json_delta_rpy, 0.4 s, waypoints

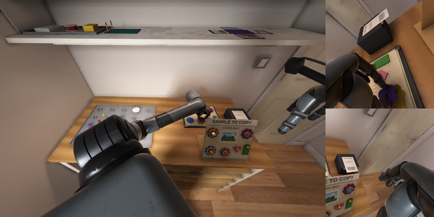R 505 13 390, 0 0 -100, 100 0 0, 96, tips 17 -13 122, 29 106 123, 6 107 125, -18 107 121. L 615 306 49, 5 4 -100, -93 36 -3, 11, tips 15 -27 124, 25 -66 125, 6 -45 64, -14 -43 56. Base. Head 54 44. Camera 98 66 624, 42 58 -70, 81 -59 0

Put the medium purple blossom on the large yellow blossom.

{"right": {"position": {"x": 0.7, "y": 0.5, "z": -0.4}}, "left": {"position": {"x": 1.1, "y": 0.0, "z": -5.8}, "rotation": {"roll": 0.0, "pitch": 0.1, "yaw": -0.1}, "grip": 0.00, "thumb": {"thumb_x": 2.1, "thumb_y": -9.3, "thumb_z": -2.2}, "index": {"index_x": -0.8, "index_y": 9.5, "index_z": -2.5}, "middle": {"middle_x": 0.0, "middle_y": -0.1, "middle_z": 0.0}, "ring": {"ring_x": 0.2, "ring_y": 0.4, "ring_z": 0.3}}, "base": {"forward": 0.0, "left": 0.1, "turn_left": 0.0}}
